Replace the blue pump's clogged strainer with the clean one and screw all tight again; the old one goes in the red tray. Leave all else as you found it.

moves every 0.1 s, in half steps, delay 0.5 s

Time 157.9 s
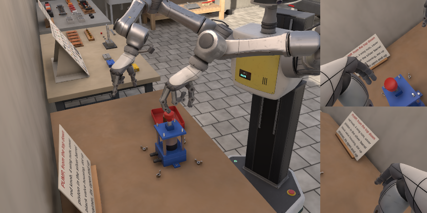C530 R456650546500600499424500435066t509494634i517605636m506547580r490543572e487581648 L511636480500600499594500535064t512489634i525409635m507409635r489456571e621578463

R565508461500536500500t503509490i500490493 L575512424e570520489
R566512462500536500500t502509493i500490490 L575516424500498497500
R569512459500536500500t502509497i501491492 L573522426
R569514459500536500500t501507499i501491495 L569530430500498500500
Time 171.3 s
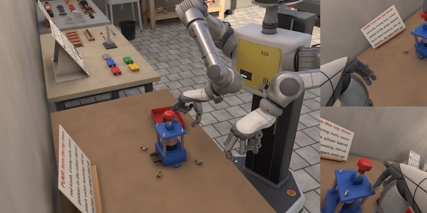C530 R515661497472596497412476540042t513511630i516592631m507547580r489544571e529575557 L556651434500600500593500537065t511492635i524405636m506418631r489456571e668591455

R503500503 L497498503t501495501i500502501
R507500504 L483498504500510500500t501492501i500504501
R510500506 L465498504500520500500t502489501i500507501
R513500506 L442500503500528500500t502490500i500509500
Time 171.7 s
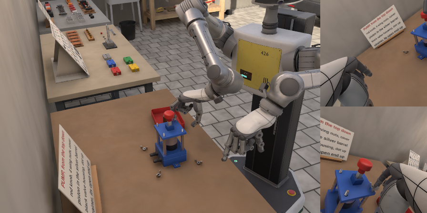C530 R515661497472596497412476540041t513511630i516591631m507547580r489544571e529575557 L556651434500600500593500537073t509509633i517387634m506452584r489456571e668591455

R516500503i500495500 L425502505500534500500t502490499i500510500
R514498499 L424504506499536502500t502490496i500510498
R514498496 L428506504499536502500t502490492i500510494
R514496493i501495500 L429508503499538502500t502490490i500510491
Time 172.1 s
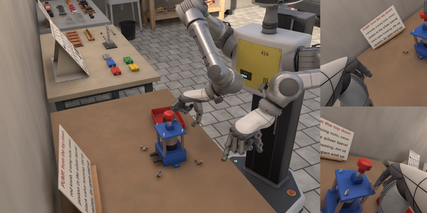C530 R516661497472596497412476540042t513511630i516592631m507547580r489544571e529575557 L554651434500600500594500534067t509505634i516391635m506452581r489456571e666591454

R511496491i501494500 L426510503497538500500t502491492i500509490
R506498490 L422512505497538500500t502491496i501509494
R502500488i501496500 L422516505500536500500t501493498i501509497
R498498490 L425524505500536500500i501510500e391544515
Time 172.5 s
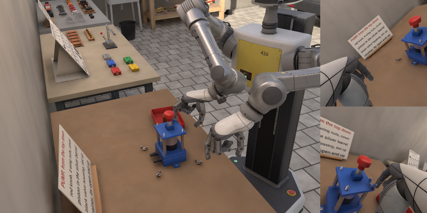C530 R518661497472596497412476540042t513511630i516592631m507547580r489544571e530575557 L540652434500600501599500511047t512491633i516405635m506452581r489456571e652593452

R496498489i501499500e508508491 L428530504499534502500t500497500i500505500e388546523
R493498489i501500500 L425540505499530502500t500497500i500505500e383554532
R492498491i501501500 L428550504499524502500t501495501e381558541
R487500494i501502500 L444550505497516500500t500497500
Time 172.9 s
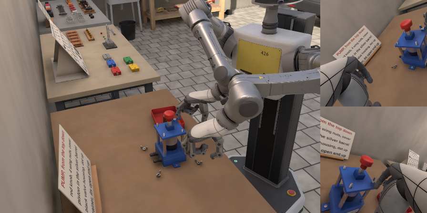C530 R520661494472596497412476540040t513511630i516588631m507547580r489544571e532576555 L524654434500600500598500483027t515479623i517418624m506452581r489456571e633599451

R487500497 L463538503497510500500i501504499
R487498500i501503501 L485516503t501491497i502511496m500500497r500500498
R487498502 L497502503t500498499i500502499m500500499r500501500
R486498507i501504501 Lt500500501i499497501m500500501r500500501
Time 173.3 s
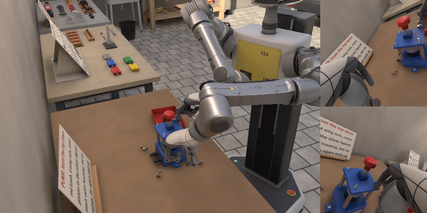C530 R520661492472596497412476541039t513511630i516587631m507547580r489544571e533577554 L507661435500600501591500458018t516474622i517426624m506453580r489456571e609609455

R488500511i501504500 Lr500500501
R488500514i500505500 L500498506
R490500515i500505499
R493500518i499506499
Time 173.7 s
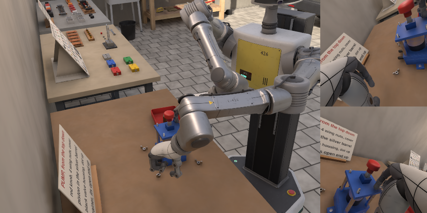C530 R517661490472596497412476540039t513511630i516587631m507547580r489544571e533578553 L498670435500600501587500450010t517469622i519432622m506453580r489456571e595616461

R496500520
R499498520i498506500
R503498521
R507498519i497502500
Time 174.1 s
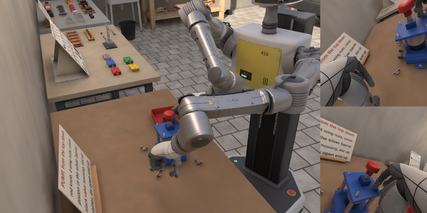C530 R515661491472596497412476540040t513511630i518588632m507547580r489544571e531577554 L498670435500600500587500450012t516469622i518430623m507453580r489457571e595616461

R511498518i497500500
R514498514
R515498510i499497500
R516498506i499495499
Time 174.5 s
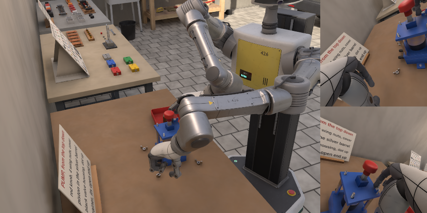C530 R514662494472596497412476540042t513511630i518593631m507547580r489544571e530576556 L498670435500600500587500451012t516469623i518430623m507453580r489457571e595616461

R516498503
R516498500i500494500
R514498496i501494500
R511498493i501493500
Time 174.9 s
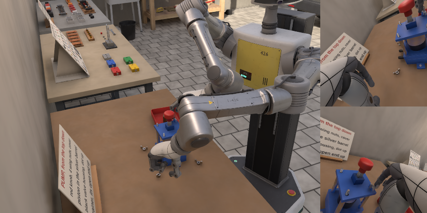C530 R515662497472596497412476540044t513511630i516596632m507547580r489544571e529574557 L498670435500600500587500451012t516469623i518430623m507453580r489457571e595616461

R509498492
R506498490i501494500
R505498488
R500500487i502496500
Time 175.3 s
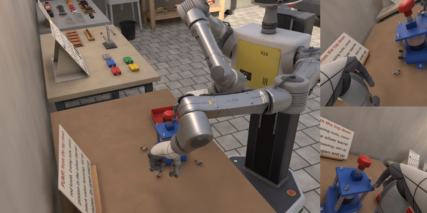C530 R518662497472596497412476540043t513511630i515594631m507547580r489544571e531574557 L498670435500600500587500451012t516469623i518430623m507453580r489457571e595616461

R496500489i501499500
R492498491
R489498491i501502501
R487498494
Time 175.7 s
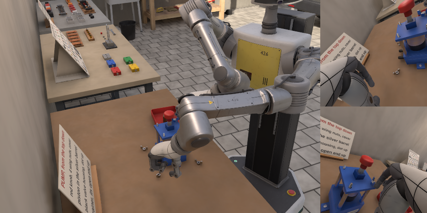C530 R520661495472596497412476540041t513511630i515590631m507547580r489544571e532575555 L498670435500600500587500451012t516469623i518430623m507453580r489457571e595616461

R487500497i502503501
R487500500
R486500504i501503500
R486498507i501504500
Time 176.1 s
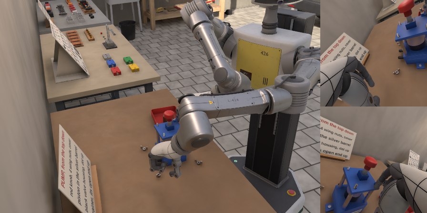C530 R520662492472596497412476541039t513511630i516587631m507547580r489544571e533577553 L498670435500600500587500451012t516469623i518430623m507453580r489457571e595616461

R487498510
R491500508i500505500
Ri499505499
Ri499505499
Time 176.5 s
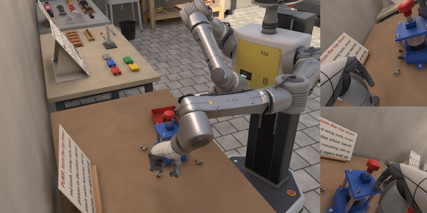C530 R517662490472596497412476541040t513511630i517588632m507547580r489544571e532578553 L498670435500600500587500451012t516469623i518430623m507453580r489457571e595616461

R499498504i499505499
Ri499505500
Ri498504500
Ri498504500 L503496505
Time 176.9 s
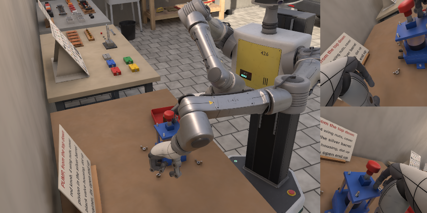C530 R515662491472596497412476540040t513511630i518589632m507547580r489544571e531578554 L498670435500600500587500451012t516469623i518430623m507453580r489457571e595616461

L505496507
hold
Ri499503500
hold
